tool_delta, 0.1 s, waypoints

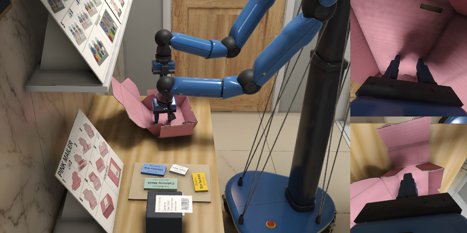R -45 957 1746, -2 99 -14, 98 4 18, 0. L -44 1042 1631, -7 92 38, -98 0 -18, 45. Base. Camera 1061, 0 53 85, 100 -1 0

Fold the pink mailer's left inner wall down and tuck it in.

R501498502500500500540 L501499492495497488501 B500500500
